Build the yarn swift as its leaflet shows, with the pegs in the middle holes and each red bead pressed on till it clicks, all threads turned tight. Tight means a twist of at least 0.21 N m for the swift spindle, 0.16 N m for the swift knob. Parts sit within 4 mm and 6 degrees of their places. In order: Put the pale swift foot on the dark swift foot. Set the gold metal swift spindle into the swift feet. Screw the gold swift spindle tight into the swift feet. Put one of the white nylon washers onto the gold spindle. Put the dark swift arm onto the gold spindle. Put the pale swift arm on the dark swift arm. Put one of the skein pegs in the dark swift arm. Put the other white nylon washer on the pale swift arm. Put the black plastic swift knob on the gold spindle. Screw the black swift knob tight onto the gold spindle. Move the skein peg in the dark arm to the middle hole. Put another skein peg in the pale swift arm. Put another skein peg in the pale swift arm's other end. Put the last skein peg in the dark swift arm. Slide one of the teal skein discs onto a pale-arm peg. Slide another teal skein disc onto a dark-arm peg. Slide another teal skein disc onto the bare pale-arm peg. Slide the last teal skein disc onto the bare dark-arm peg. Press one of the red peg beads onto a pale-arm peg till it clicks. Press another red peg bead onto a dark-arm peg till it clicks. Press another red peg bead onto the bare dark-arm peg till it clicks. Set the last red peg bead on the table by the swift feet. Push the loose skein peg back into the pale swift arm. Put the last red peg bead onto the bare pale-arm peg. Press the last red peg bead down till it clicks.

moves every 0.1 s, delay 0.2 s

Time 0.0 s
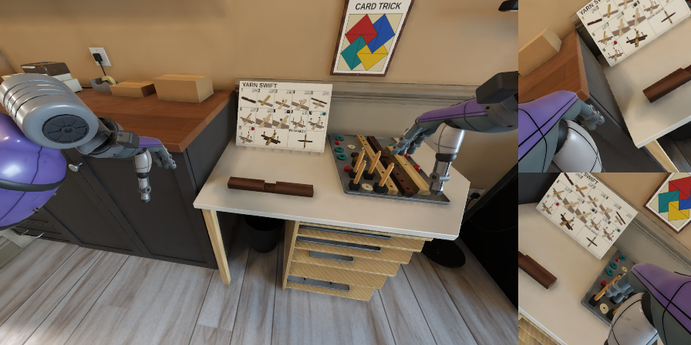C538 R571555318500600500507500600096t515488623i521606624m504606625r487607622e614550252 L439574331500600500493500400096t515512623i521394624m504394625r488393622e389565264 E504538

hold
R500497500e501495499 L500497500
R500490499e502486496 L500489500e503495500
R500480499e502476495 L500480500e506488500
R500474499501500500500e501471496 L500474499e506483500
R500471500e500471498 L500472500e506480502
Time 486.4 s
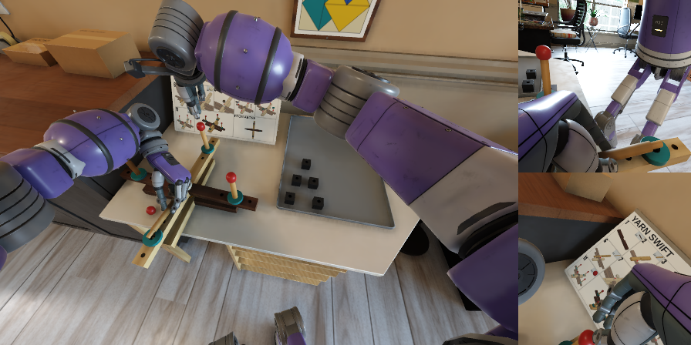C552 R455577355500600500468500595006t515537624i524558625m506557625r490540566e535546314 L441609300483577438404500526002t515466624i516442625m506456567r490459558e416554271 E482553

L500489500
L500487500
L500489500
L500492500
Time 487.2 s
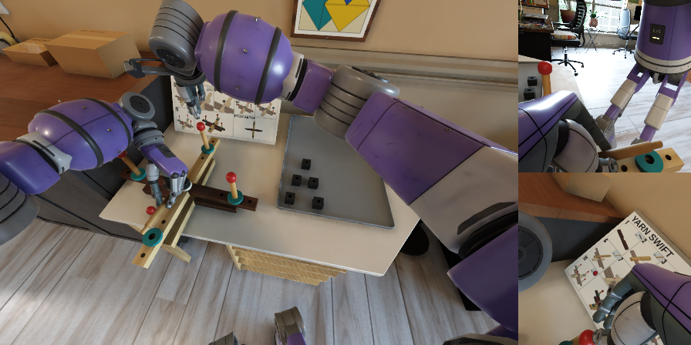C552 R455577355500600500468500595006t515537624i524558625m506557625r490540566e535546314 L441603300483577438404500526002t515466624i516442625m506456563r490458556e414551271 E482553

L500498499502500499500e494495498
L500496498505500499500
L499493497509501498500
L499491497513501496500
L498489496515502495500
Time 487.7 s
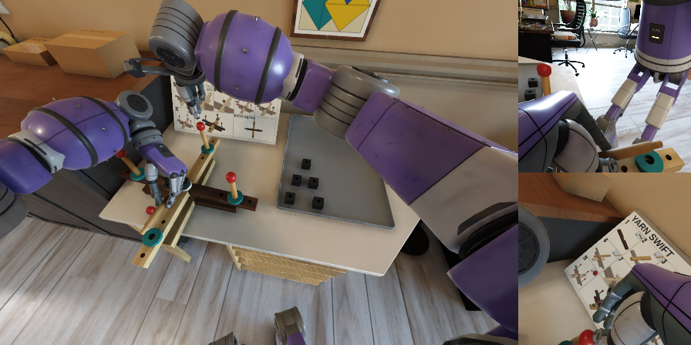C552 R455577355500600500468500595006t515537624i524558625m506557625r490540566e535546313 L441602300484579440404500526002t515466624i516442625m506456563r490458556e411549269 E482553

L498487495516502495500
L499487495517502495500
L499487495517501494500
L498488495517502494500
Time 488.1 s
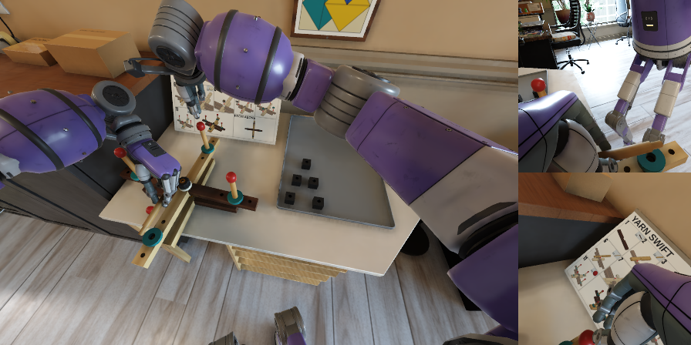C552 R455577355500600500468500595006t515537624i524558625m506557625r490540566e535546314 L441598299487590458404500529002t515466624i516442625m506456563r490458556e401546262 E482553

L498489494516502494500e480492476
L498489494516502494500
L498489495516502494500
L498489495517502494500
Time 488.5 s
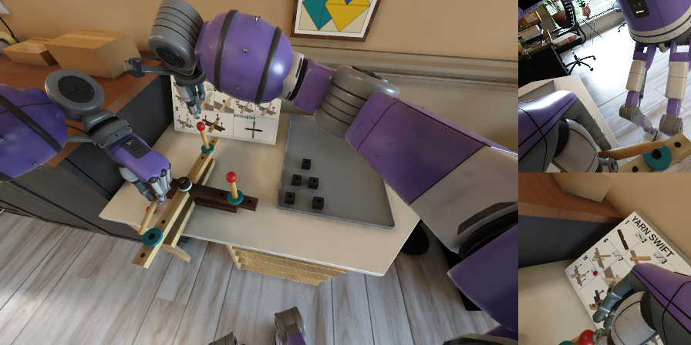C552 R455577355500600500468500595006t515537624i524558625m506557625r490540566e535546314 L441593298494598482405500532002t515466624i516442625m506456563r490458556e392543252 E482553

L498490494517502494500
L498491493516502493500
L498493493516502493500
L497496493516502493500
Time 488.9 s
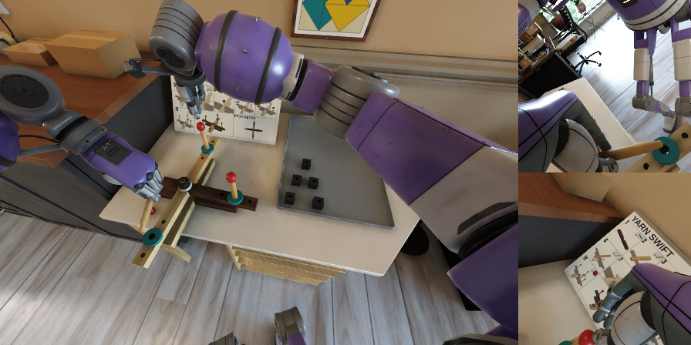C552 R455577355500600500468500595006t515537624i524558625m506557625r490540566e535546314 L440589297502600506406499534002t515466624i516442625m506456563r490458556e385542241 E482553

L497498492516502494500
L497499491516502493500
L497499491516502493500
L497500491516502493500
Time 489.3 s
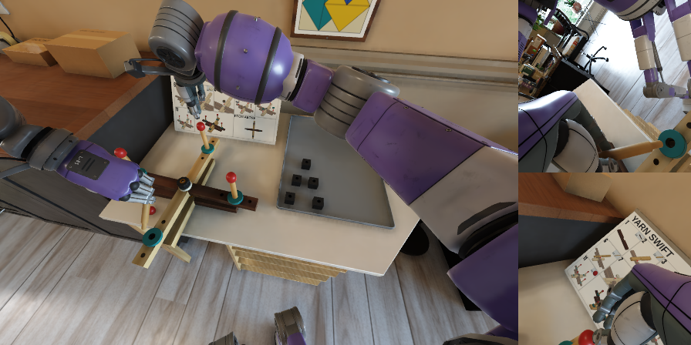C552 R455577355500600500468500595006t515537624i524558625m506557625r490540566e535546314 L439587294511595528407500537002t515466624i516442625m506456563r490458556e380543228 E482553

L497500492516502493500
L497500491516502492500
L497500491516502492500
L497501489516502492500
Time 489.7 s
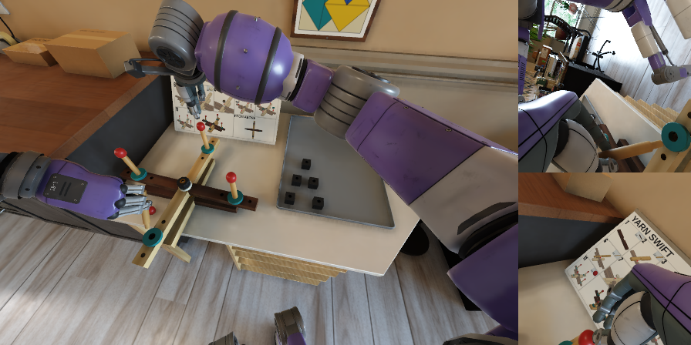C552 R455577355500600500468500595006t515537624i524558625m506557625r490540566e535546314 L439586292521585549408500539002t515466624i516442625m506456563r490458556e378543214 E482553

L496503487516502493500
L495505483515502493500
L494506481514502493500
L495505485511502495500
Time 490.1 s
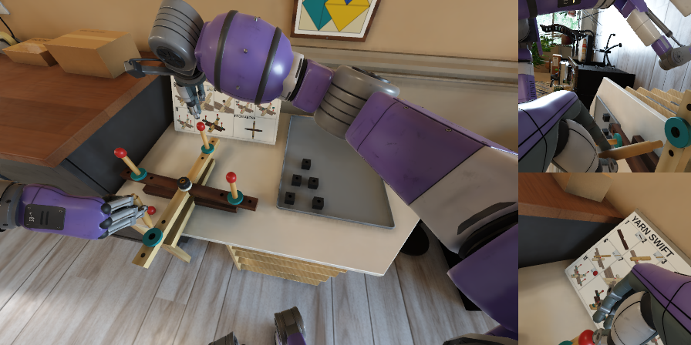C552 R455577355500600500468500595006t515537624i524558625m506557625r490540566e535546314 L438586288531569566409500542002t515466624i516442625m506456563r490458556e377541201 E482553

L497503490507501497500
L499502495
hold
hold
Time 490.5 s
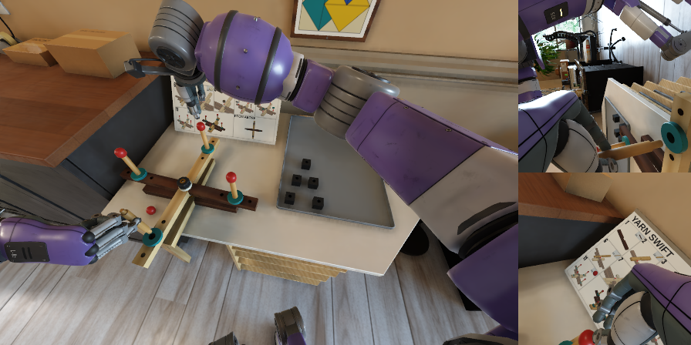C552 R455577355500600500468500595006t515537624i524558625m506557625r490540566e535546314 L436587282537555575410500544002t515466624i516442625m506456563r490458556e378537192 E482553

hold
L499501500
L498503499499500499500
L498505499
L499506499499500499500
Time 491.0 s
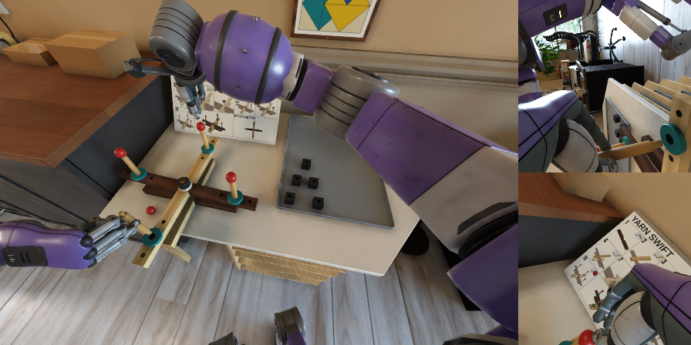C552 R455577355500600500468500595006t515537624i524558625m506557625r490540566e535546314 L436588282537555575410500544002t515466624i516442625m506456563r490458556e378537191 E482553

L500505500
L500504500
hold
hold
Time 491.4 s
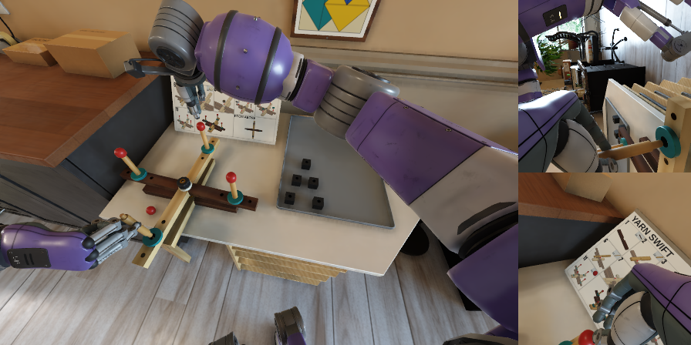C552 R455577355500600500468500595006t515537624i524558625m506557625r490540566e535546314 L435590281538555575410502544002t515466624i516442625m506456563r490458556e378538192 E482553

hold
L500502500
L501503500
L501505500t502492498i501507498m500499499r500499500
L500505500
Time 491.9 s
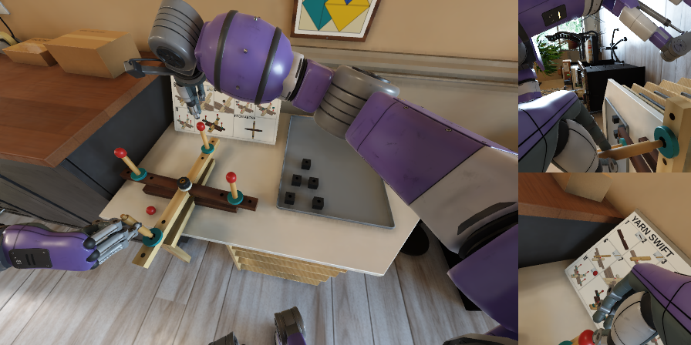C552 R455577355500600500468500595006t515537624i524558625m506557625r490540566e535546314 L435590281538555575410502544002t515466624i516442625m506456563r490458556e378538192 E482553

L500506500
L500505500
L500505500
L499505500
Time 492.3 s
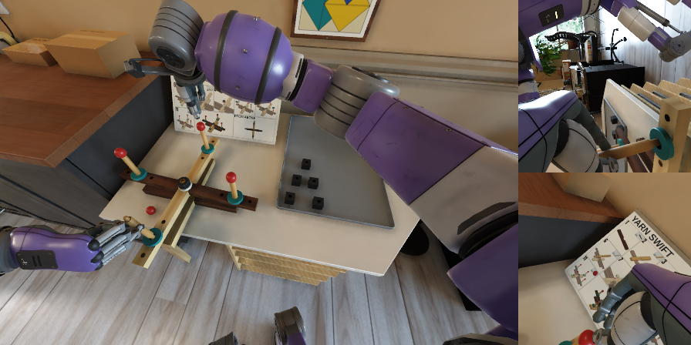C552 R455577355500600500468500595006t515537624i524558625m506557625r490540566e535546314 L436593281538555575410502544002t516465624i516441625m506455562r490457556e378539192 E482553

L500504500
L500503500
hold
hold
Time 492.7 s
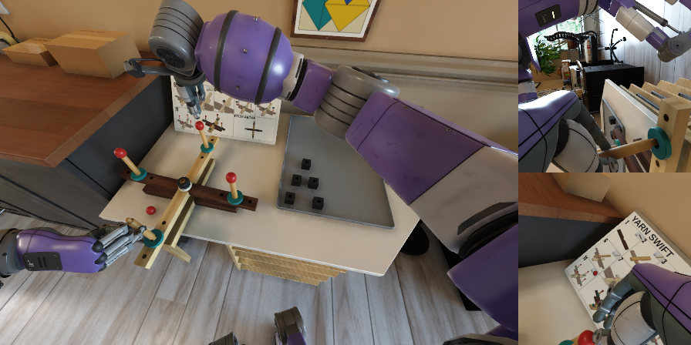C552 R455577355500600500468500595006t515537624i524558625m506557625r490540566e535546314 L436594281538555575410502544002t516465624i516441625m506455562r490457556e378540193 E482553

hold
L500500500
L500498500
L500496500
L500495500
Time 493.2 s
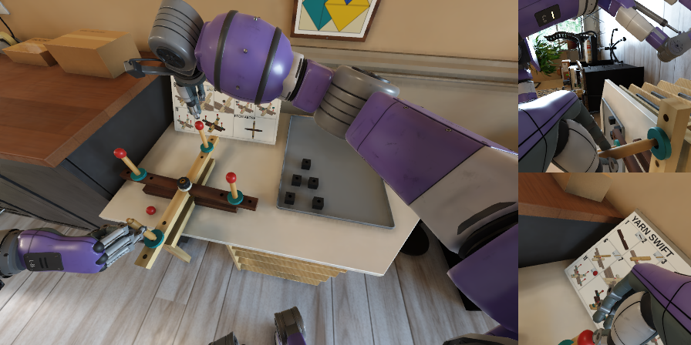C552 R455577355500600500468500595006t515537624i524558625m506557625r490540566e535546314 L436595281538555575410502544002t516465624i516441625m506455562r490457556e378540193 E482553

L500496500
L500497500
hold
hold
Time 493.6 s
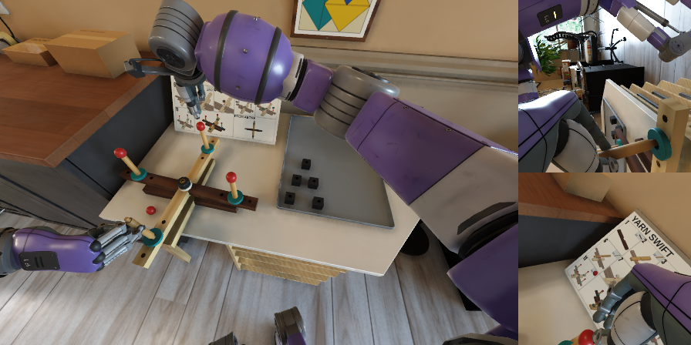C552 R455577355500600500468500595006t515537624i524558625m506557625r490540566e535546314 L436593281538555575410502544002t516465624i516441625m506455562r490457556e378539192 E482553

hold
L499499501t500493498
L499498502501500501500
L499498502501500502500
L499499501501500503500
hold
